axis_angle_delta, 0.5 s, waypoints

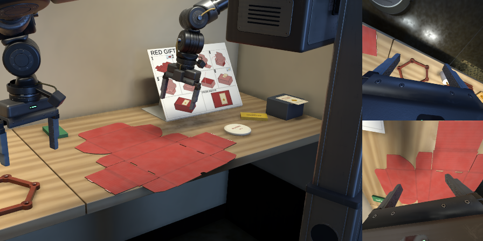R 540 -184 146, 13 12 -98, -98 -16 -15, 110. L 421 472 198, 0 0 -100, 0 100 0, 110. Base. Camera -368 955 590, 58 -74 -33, -78 -62 4

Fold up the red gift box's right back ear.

right position: -1.2 -7.2 1.7; rotation: -0.64 0.74 -0.23 10.5
left position: 0.0 0.0 0.0
base: 0.0 0.0 0.0
